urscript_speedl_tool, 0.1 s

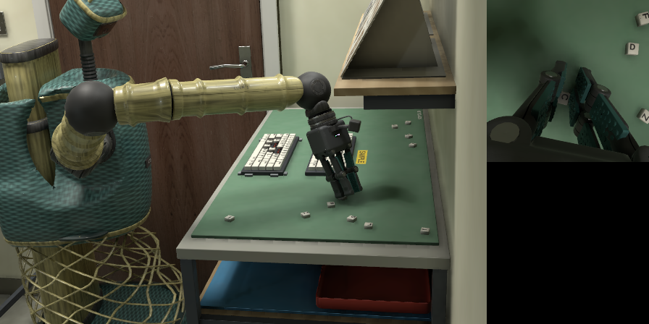R 193 560 1394, 28 91 -31, -75 0 -66, 15. Base. Camera 600, -2 33 94, 100 7 0

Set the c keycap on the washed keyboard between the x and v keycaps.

speedl(in_tool([0.012, -0.001, -0.032, 0.00, 0.00, 0.00]), a=5)
rq_move(233)
set_base([0.000, 0.000, 0.00])
